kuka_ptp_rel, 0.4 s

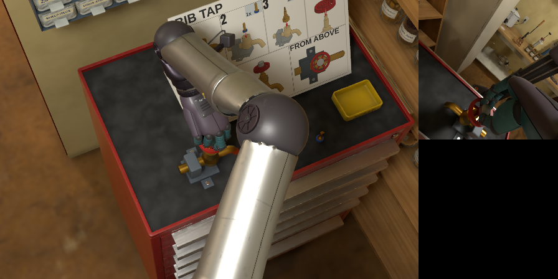R joints 28 70 42 68 130 -96 -5, 539 -123 153, 0 0 -100, -92 -39 0, 13, tips 15 32 124, 24 60 126, 7 60 125, -10 40 63, -21 39 57. Torso joints 963. Base. Camera 1 29 1300, 42 -11 -90, -19 -98 4

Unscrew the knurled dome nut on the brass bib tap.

PTP_REL {A1 0.01, A2 -4.73, A3 0.20, A4 12.27, A5 -13.65, A6 8.12, A7 -15.34}
GRIP(0.0)
SET_thumb({thumb_x 0.7, thumb_y 1.3, thumb_z -0.4})
SET_index({index_x 0.0, index_y -1.4, index_z -0.4})
SET_middle({middle_x -0.7, middle_y -1.5, middle_z -0.3})
SET_ring({ring_x 0.2, ring_y -0.2, ring_z -2.7})
SET_little({little_x -0.6, little_y 0.1, little_z -2.1})
